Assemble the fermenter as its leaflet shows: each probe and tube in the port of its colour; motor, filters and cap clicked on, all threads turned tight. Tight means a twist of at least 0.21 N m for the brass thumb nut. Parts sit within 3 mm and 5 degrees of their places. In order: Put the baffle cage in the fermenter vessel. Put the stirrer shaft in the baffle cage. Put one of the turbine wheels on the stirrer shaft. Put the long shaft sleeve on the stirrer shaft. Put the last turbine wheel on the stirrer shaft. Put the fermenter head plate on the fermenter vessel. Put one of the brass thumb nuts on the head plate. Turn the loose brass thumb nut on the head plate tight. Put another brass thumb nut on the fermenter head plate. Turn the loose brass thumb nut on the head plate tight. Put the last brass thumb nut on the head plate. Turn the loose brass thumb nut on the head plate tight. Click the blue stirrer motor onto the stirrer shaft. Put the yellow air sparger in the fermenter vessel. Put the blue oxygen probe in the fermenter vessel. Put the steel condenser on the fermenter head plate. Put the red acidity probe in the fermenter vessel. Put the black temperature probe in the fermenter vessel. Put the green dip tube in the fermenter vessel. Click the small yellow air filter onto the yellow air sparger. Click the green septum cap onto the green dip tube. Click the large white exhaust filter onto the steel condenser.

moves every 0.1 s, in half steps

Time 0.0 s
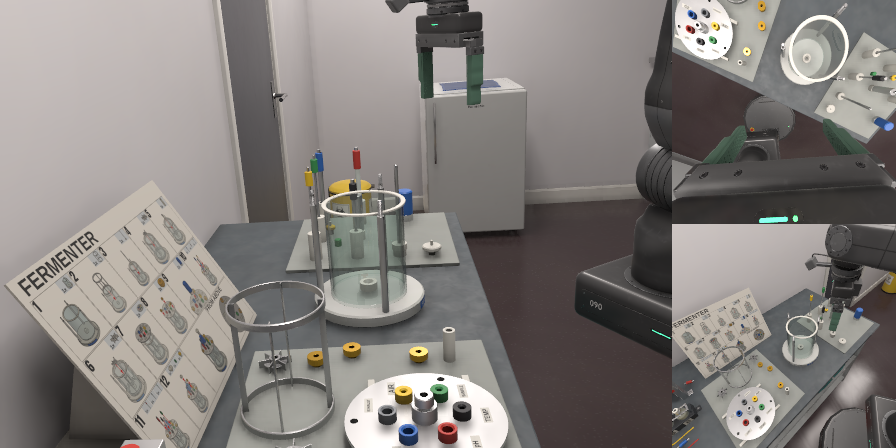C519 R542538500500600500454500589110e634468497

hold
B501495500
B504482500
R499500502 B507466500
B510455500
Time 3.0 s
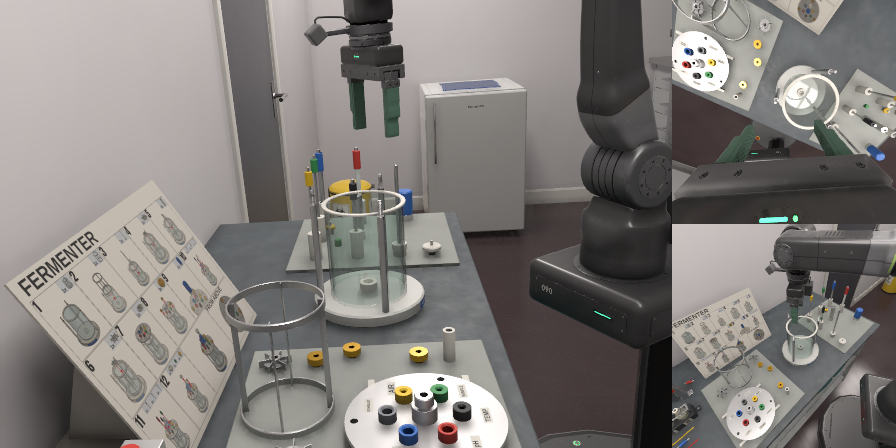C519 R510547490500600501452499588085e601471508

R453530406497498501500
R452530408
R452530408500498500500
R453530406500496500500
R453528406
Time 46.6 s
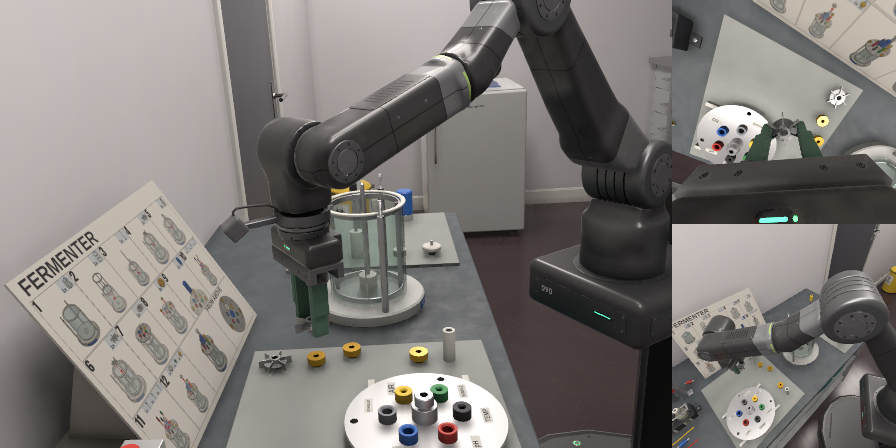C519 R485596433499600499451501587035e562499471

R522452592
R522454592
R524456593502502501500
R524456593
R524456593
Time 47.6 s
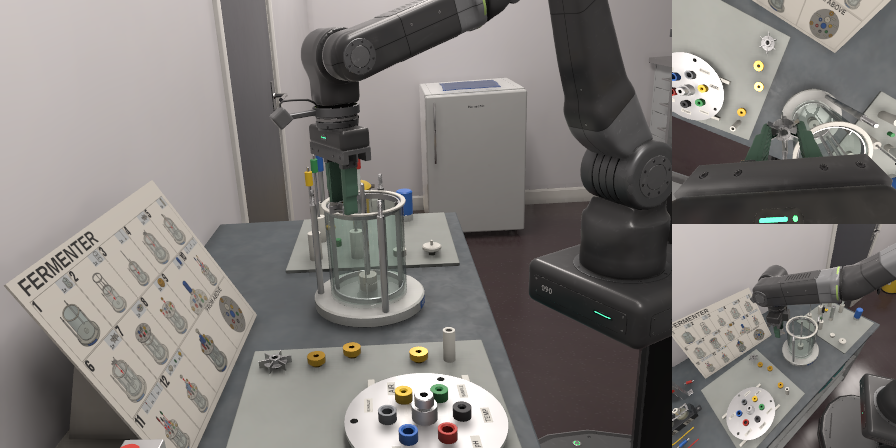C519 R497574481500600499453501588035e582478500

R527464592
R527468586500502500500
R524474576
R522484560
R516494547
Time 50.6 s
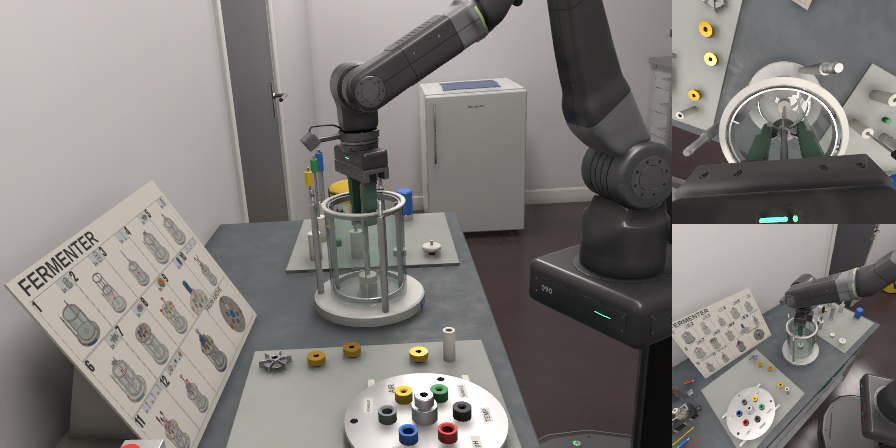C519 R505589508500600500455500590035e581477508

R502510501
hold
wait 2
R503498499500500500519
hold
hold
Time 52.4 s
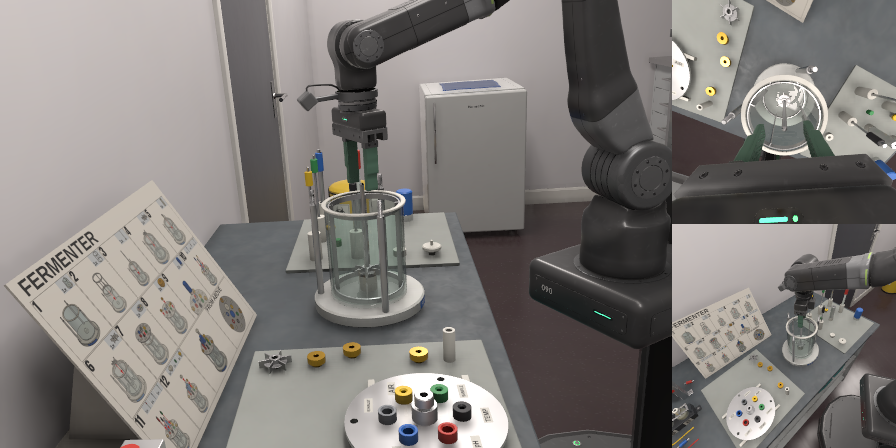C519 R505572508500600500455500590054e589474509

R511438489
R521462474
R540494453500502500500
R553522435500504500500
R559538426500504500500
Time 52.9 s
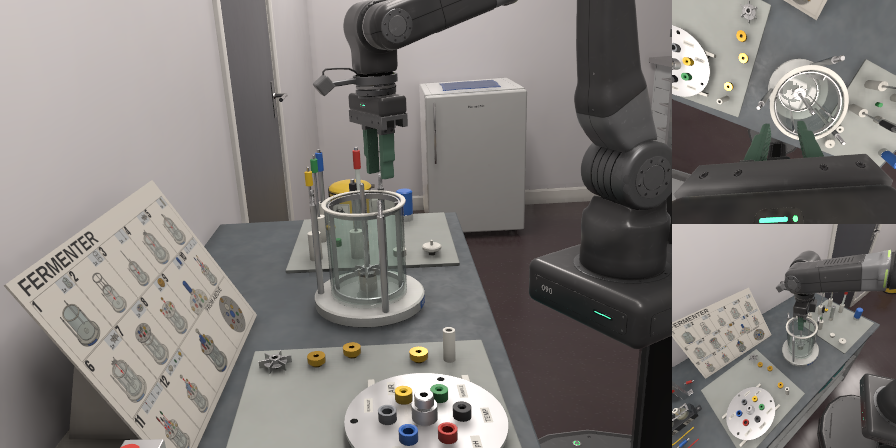C519 R514567497500600500457500590037e598471509

R557546426
R551554425
R542558424
R534562423
R530566424500498500500
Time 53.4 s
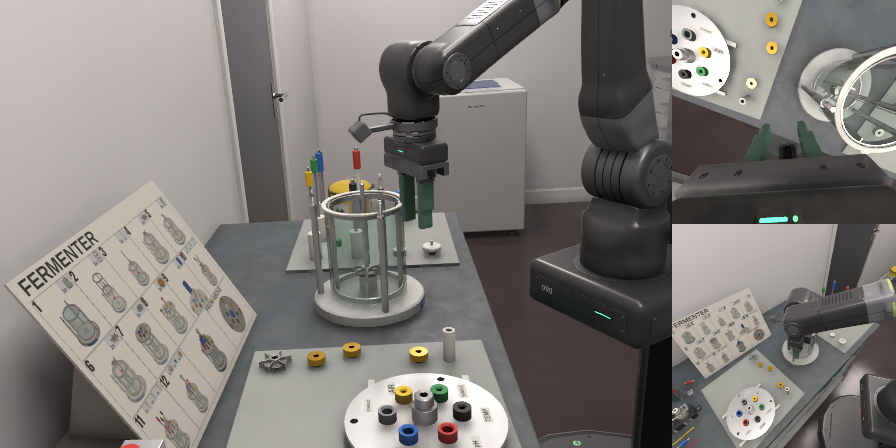C519 R526582476500600500458500591037e599472503

R527568425500496500500
R525566426498494499500
R522560433498494499500
R517552440498496499500
R514542452498496499500
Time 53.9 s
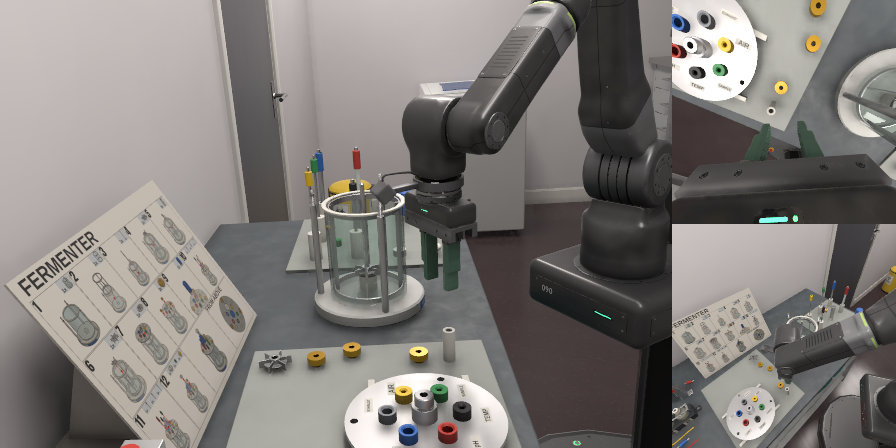C519 R531599458500600500454500589037e592476490

R513534462
R509522476
R505512487499498502500
R502504494
hold
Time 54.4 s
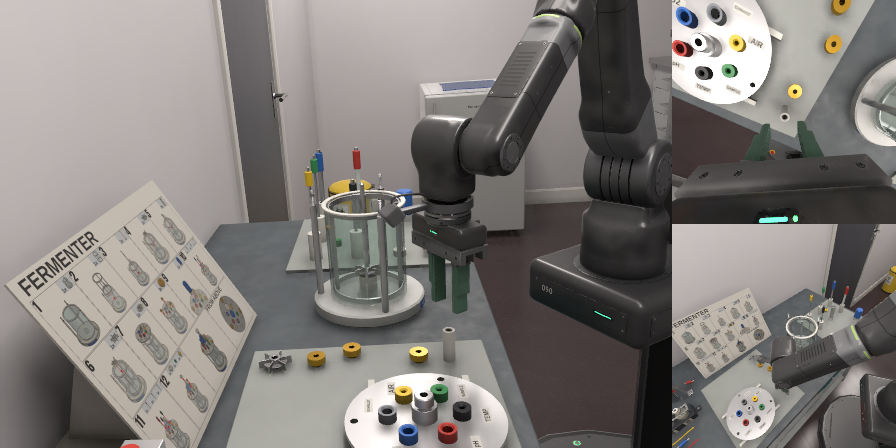C519 R533604452500600500452500588037e589479484

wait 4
R500500504
hold
R501498503
hold
hold
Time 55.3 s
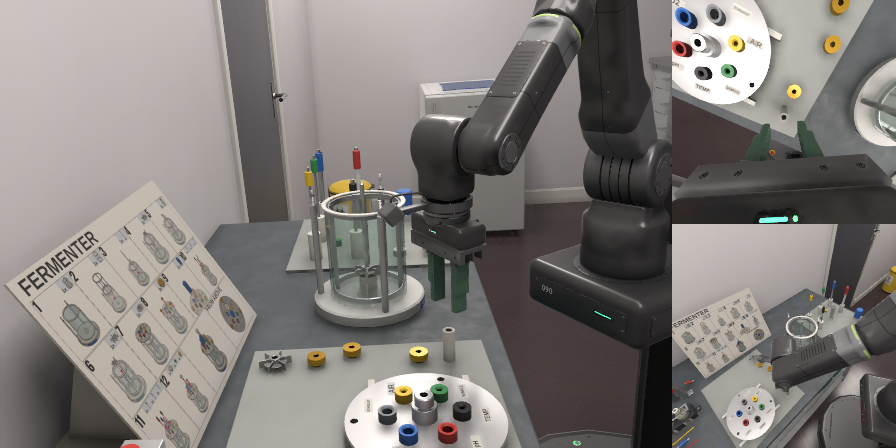C519 R533603453500600500452500588037e589479484

R502512501
R502528501
R502544501
R502552501
R501548503
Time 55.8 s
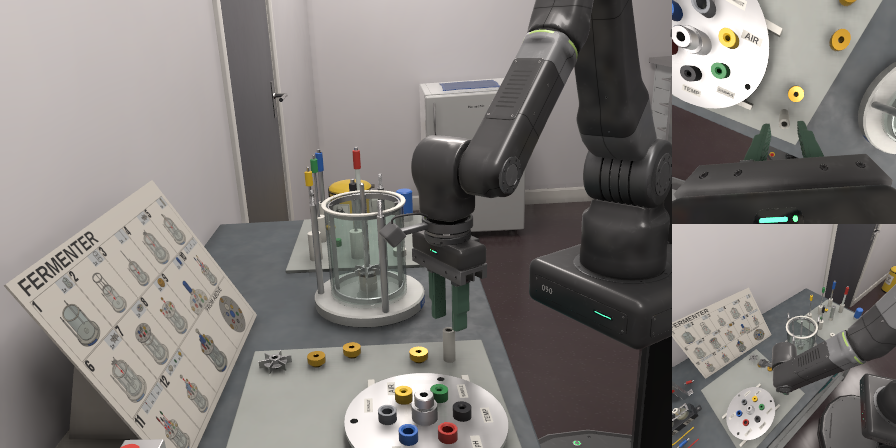C519 R533612453500600500452500588037e585482480

R501534503
R501520503498500499500
R502510501
R502504501
hold
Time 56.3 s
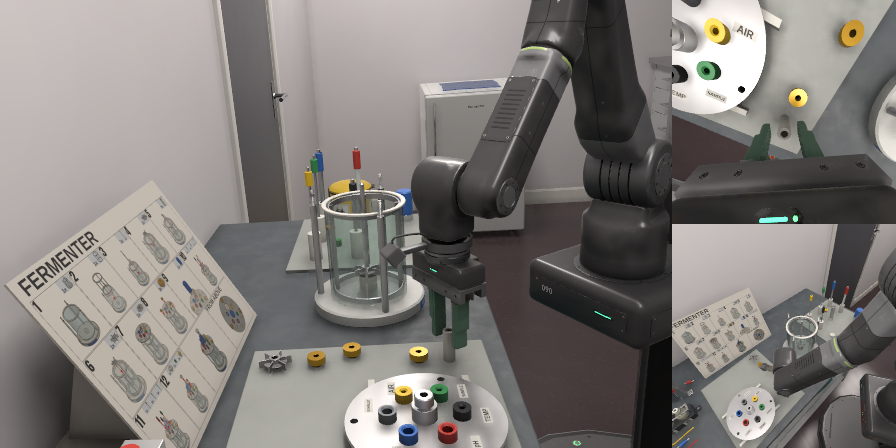C519 R533618453500600499452501588037e581484477

hold
R501498503500500500475
hold
hold
hold
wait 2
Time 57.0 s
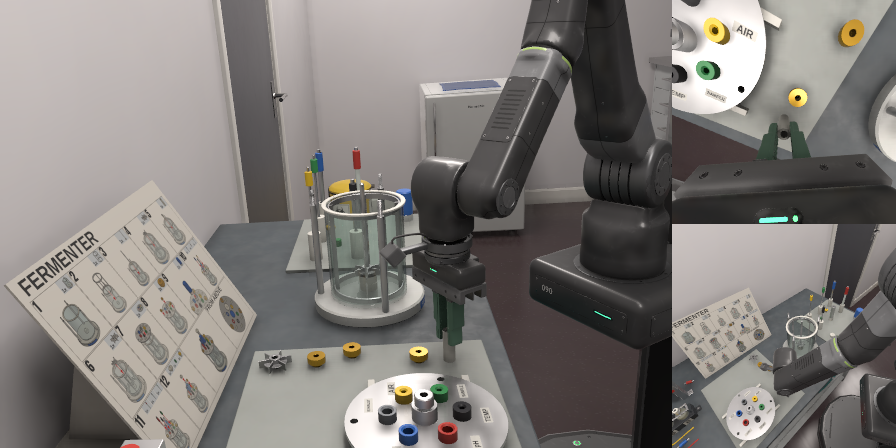C519 R533618453500600500452501588016e581484477

hold
R502498501500500500494
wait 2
R501482503
R500460504
R497430514
R491410529
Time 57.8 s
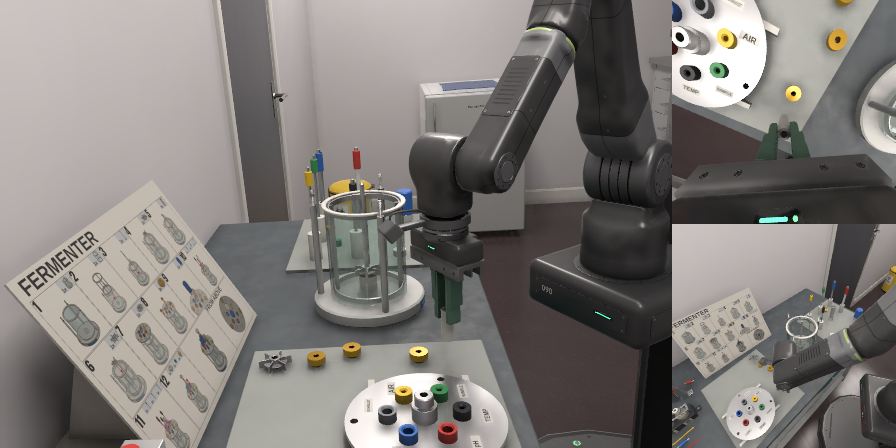C519 R532607455500600499452501588016e586481482

R486406548
R482412564
R479416569502502501500
R479416569
R478420573
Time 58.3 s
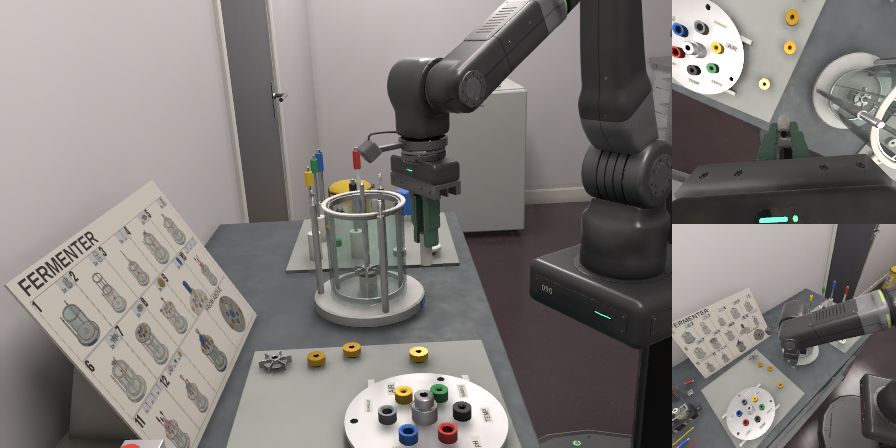C519 R527584472500600500453500588016e597473498

R477422577501502498500
R472426577
R468430578
R461438579502502501500
R454444581
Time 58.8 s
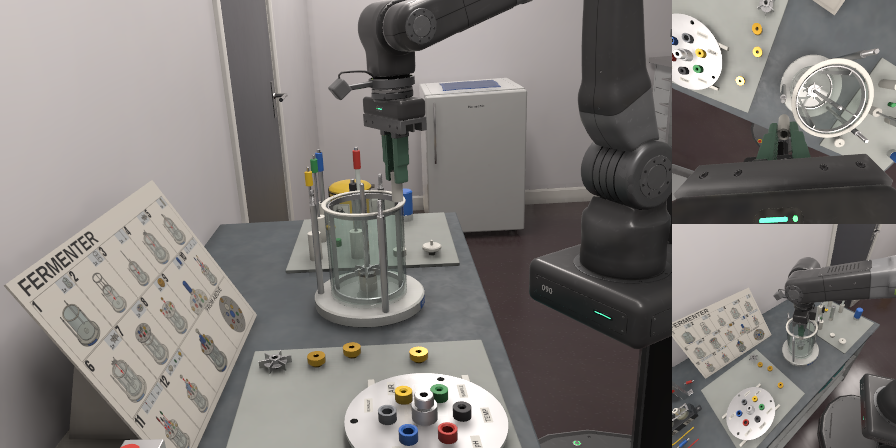C519 R518565493501600500454501589016e602471508

R449454575
R449466566500502500500
R456478554
R467488541
R480500524
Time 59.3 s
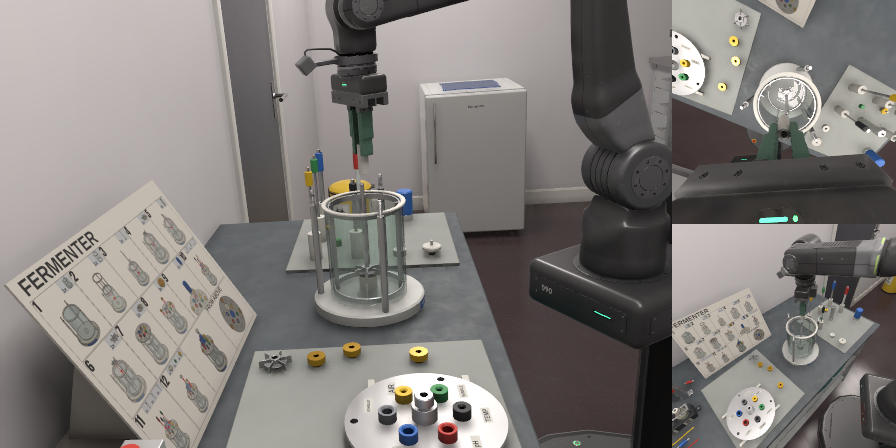C519 R506558508501600499455501589016e595472510

R492510510
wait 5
R503500499
hold
R503500499
hold
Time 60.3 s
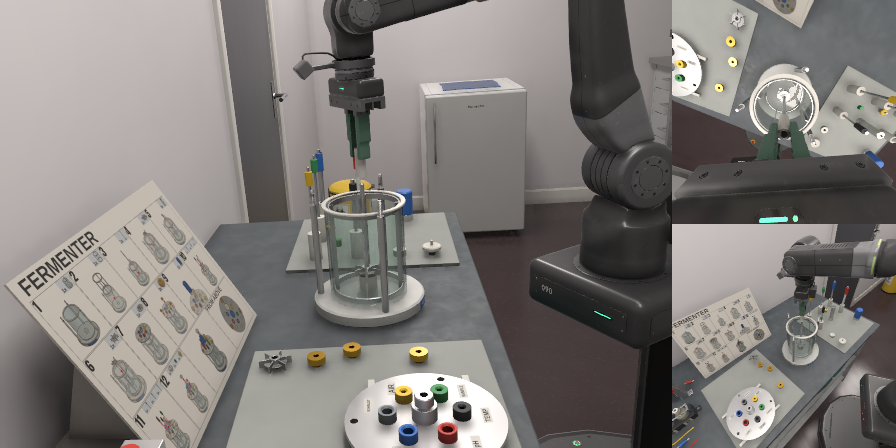C519 R505560508501600500455501589016e593472510

hold
R503506499
R503512499
R502516501
R502516501
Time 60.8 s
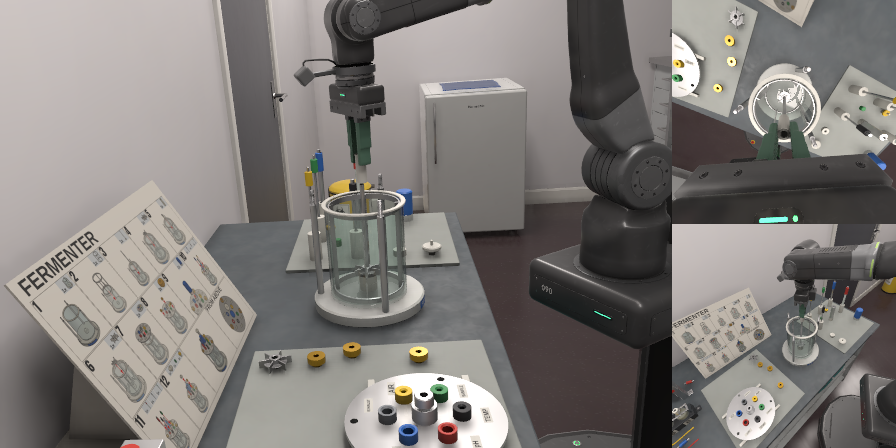C519 R506563508501600500455501589016e592473510

R502522501
R503530499
R503550499
R502568501
R502578501
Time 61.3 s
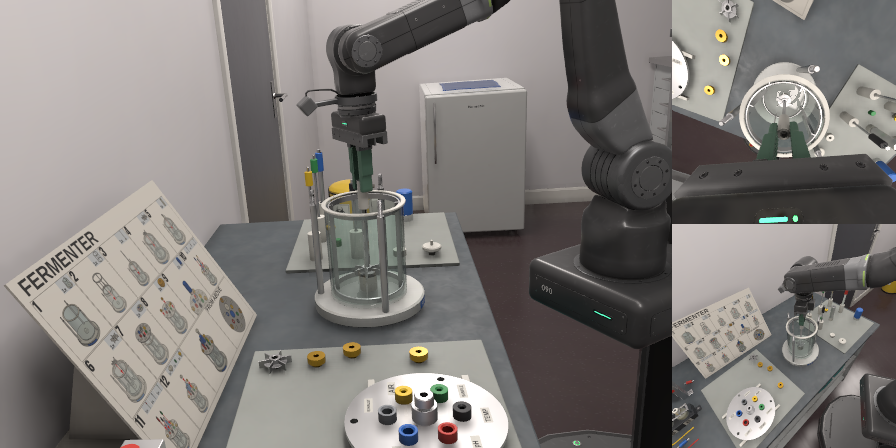C519 R506574508501600500455501589016e588474509

R502574501
R503560499
R503544499
R504530501
R502520501
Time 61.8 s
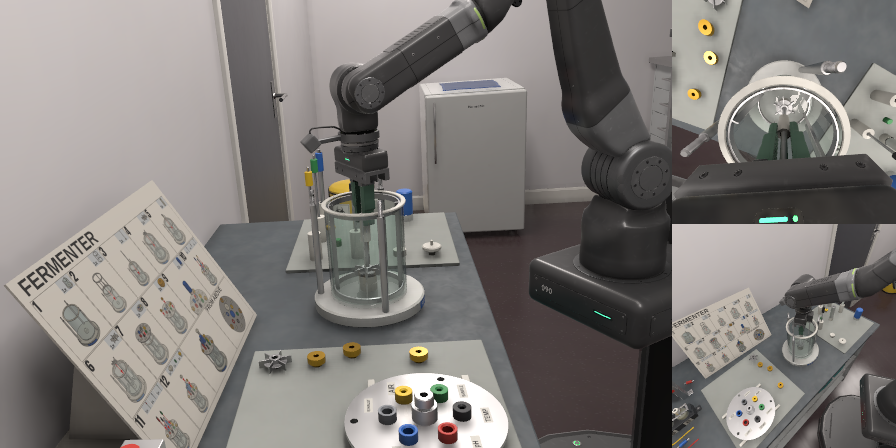C519 R506590508501600500455501589016e581477508

R502510501
hold
hold
hold
R503498499499500502520
hold
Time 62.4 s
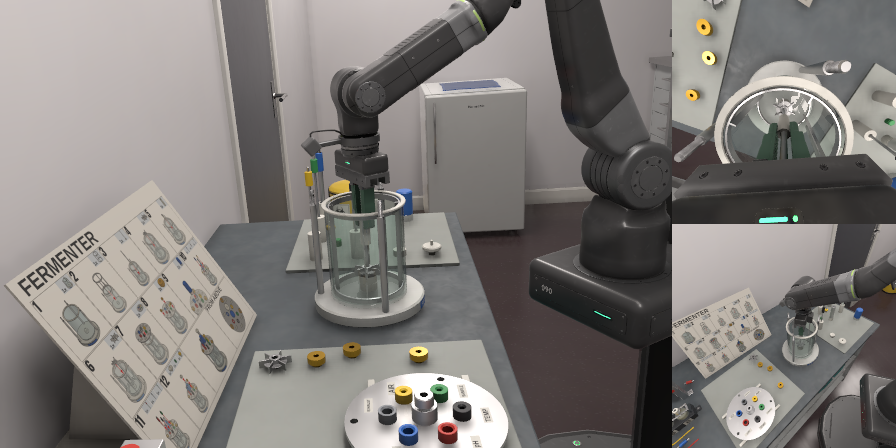C519 R506591508500600499455501589016e580477508

hold
hold
hold
hold
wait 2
R502480501
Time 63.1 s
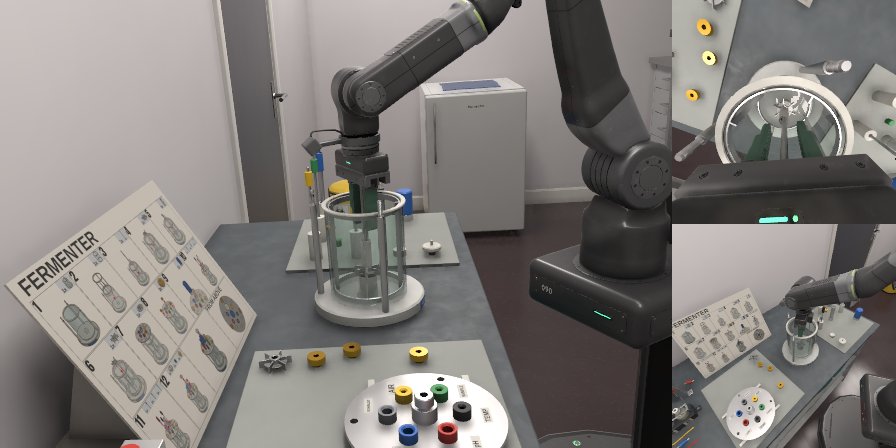C519 R506591508500600499455501589036e580477508

R502456501
R502426501
R503406499
R503404499
R500418496501500498522
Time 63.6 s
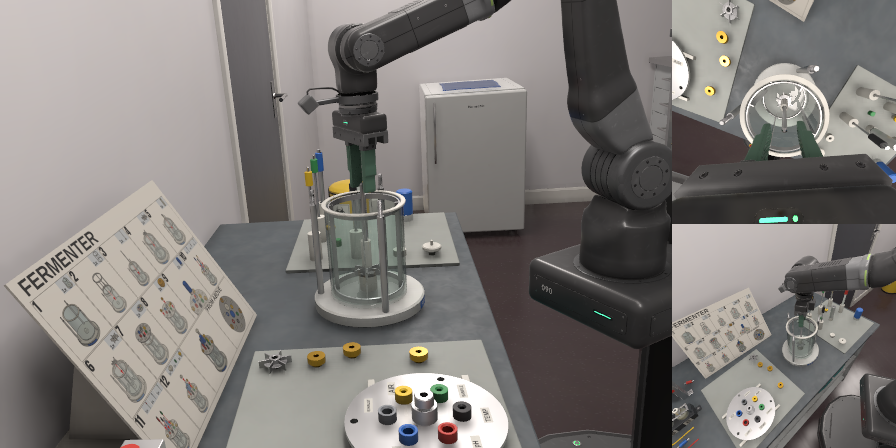C519 R506574508500600499455501589036e590474510

R488446482
R474476466
R457510445500502500500
R446536430
R442552424500502500500
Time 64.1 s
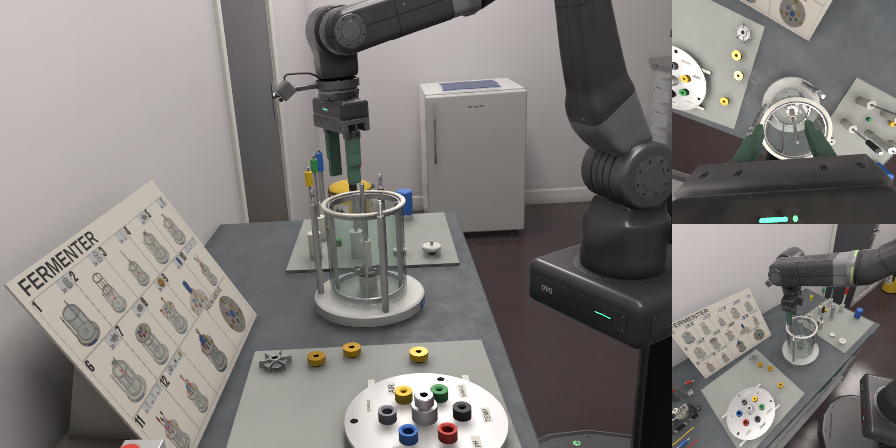C519 R497568497501600500456501590058e583476505

R445556425499504502500
R450564429499506502500
R454568431499506502500
R455572433499508502500
R457574434499510502500
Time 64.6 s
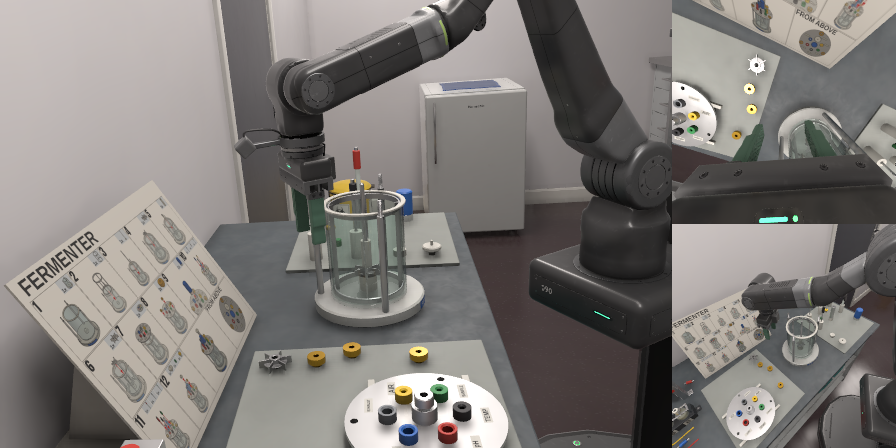C519 R482585478500600500461500592058e565488493

R458576437500512500500
R458576437500512500500
R460570442499510502500
R466562448499508502500
R474550458497508501500
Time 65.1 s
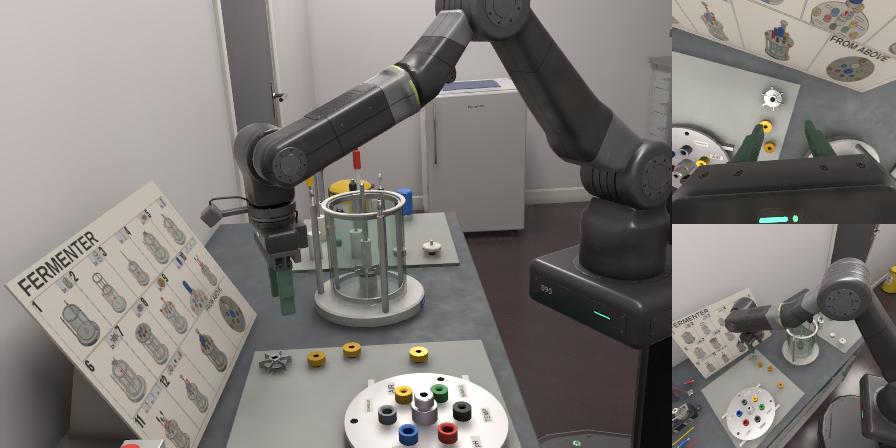C519 R472604463500600500469500595058e551503482

R481540467497506501500
R487526478499504502500
R492514486
R498504495
hold
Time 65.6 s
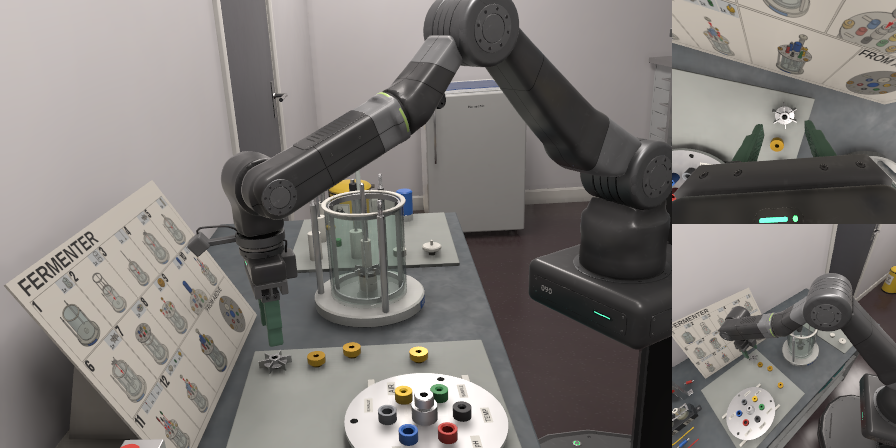C519 R467612456500600500473500596058e547510478

hold
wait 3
R499498502
hold
hold
hold
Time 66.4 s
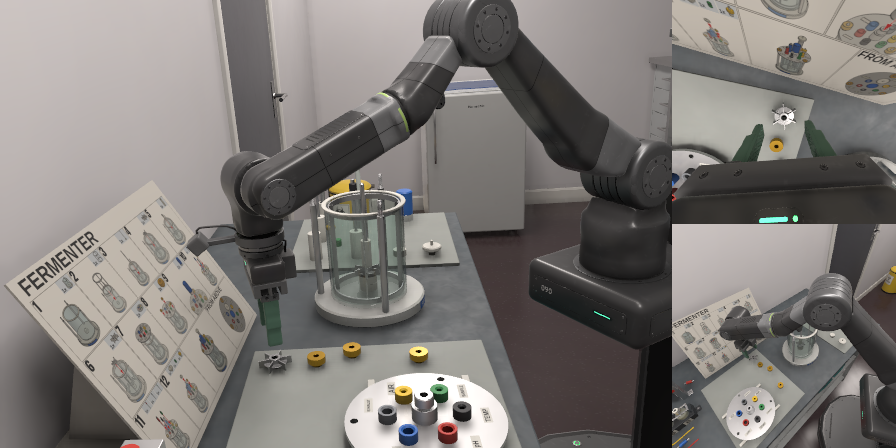C519 R467612456500600500473500596058e546510478

R504510501500502500500
R504524501
R502540501
R502548501
R502544501
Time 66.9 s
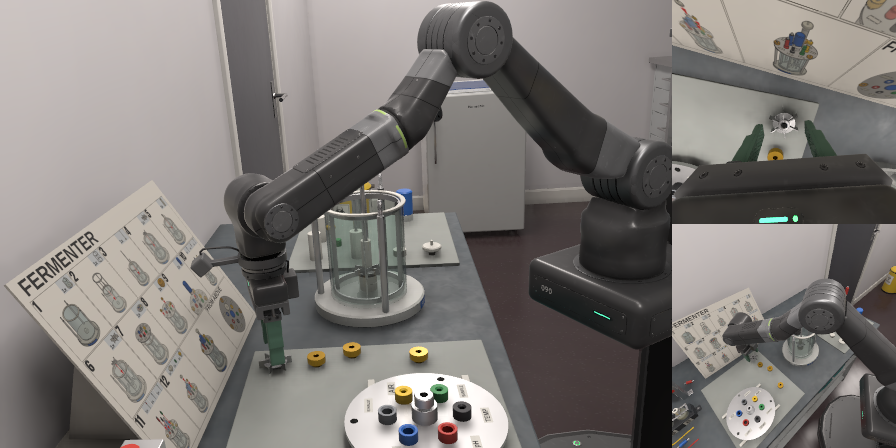C519 R467620456500600500474500597058e544513477

R502532501
R502518501500500500500
R502510501
hold
hold
R502498501500500500472
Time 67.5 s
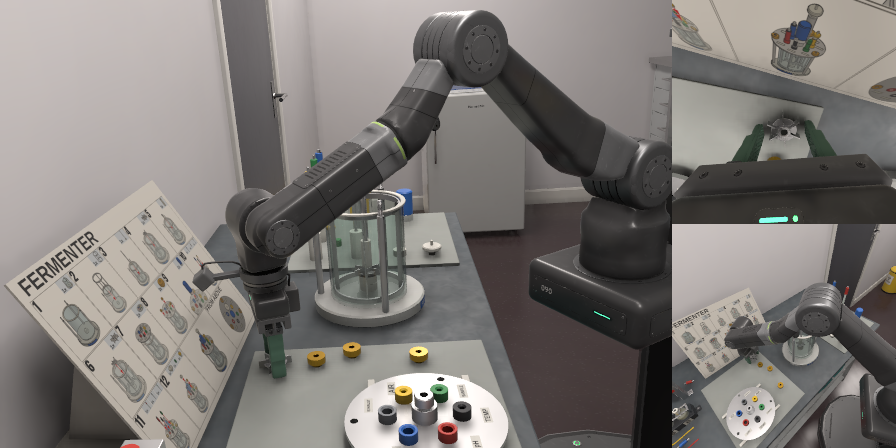C519 R467625456500600500474500597058e543516476

hold
hold
hold
hold
hold
hold
hold
R502498501500500500505
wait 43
R502482501
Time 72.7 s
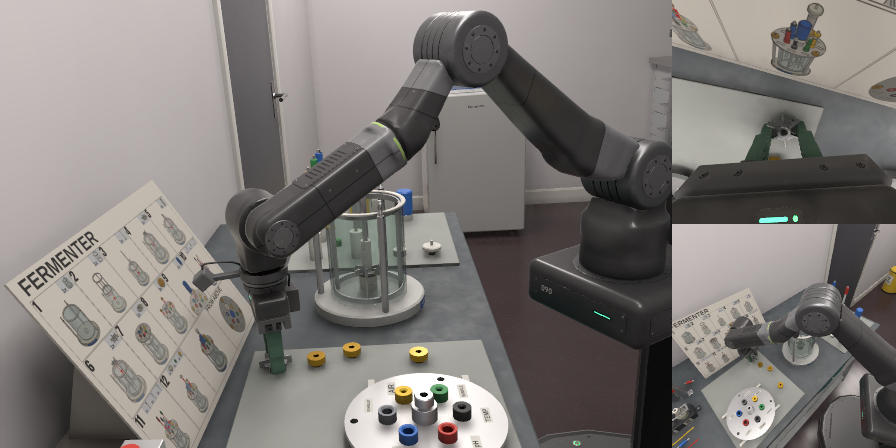C519 R467625456500600500474500597035e542516476

R503464503
R507436509
R514418518
R524410531500502500500
R534414545
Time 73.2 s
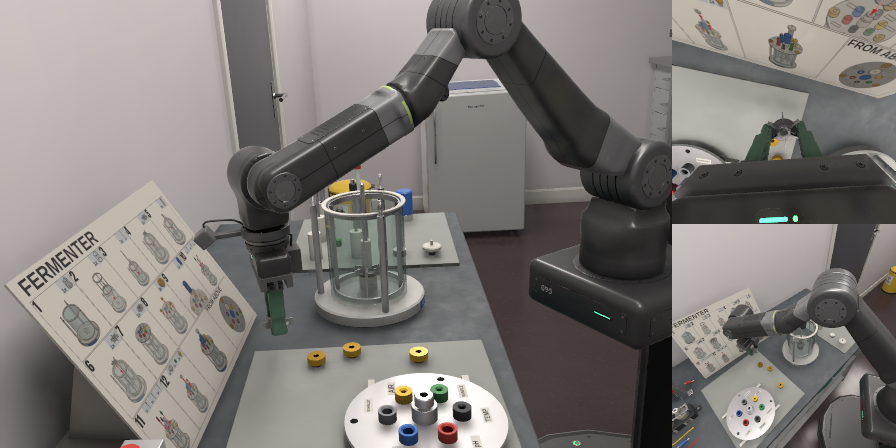C519 R470609460500600500475500597035e549506481

R538418551500502500500
R538418551
R540420552501502498500
R542422557
R545426560500502500500
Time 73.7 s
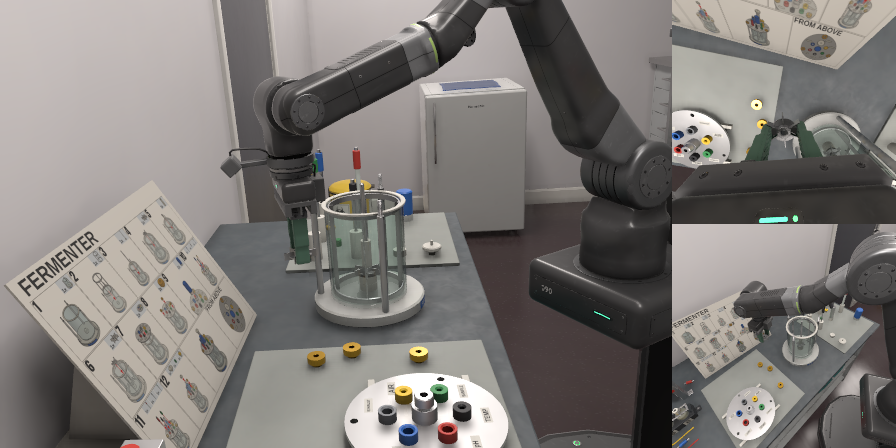C519 R480587474500600500476500597035e563490491

R544430562
R548436564501502498500
R551442567503502499500
R553452572502502501500
R555460575500502500500
